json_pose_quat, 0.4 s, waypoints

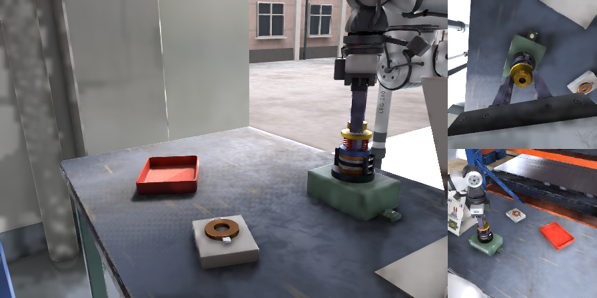R 633 30 159, 0 0 -100, 96 29 0, 41. Base. Camera 1257 249 311, -72 -63 -30, -65 76 -3
{"arm": {"position": [0.633, 0.030, 0.159], "rotation": [0.003, -0.596, -0.803, 0.000], "gripper": 0.041}, "base": [0.000, 0.000, 0.000]}

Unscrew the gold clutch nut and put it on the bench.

{"arm": {"position": [0.633, 0.029, 0.158], "rotation": [0.001, -0.889, -0.458, -0.002]}}
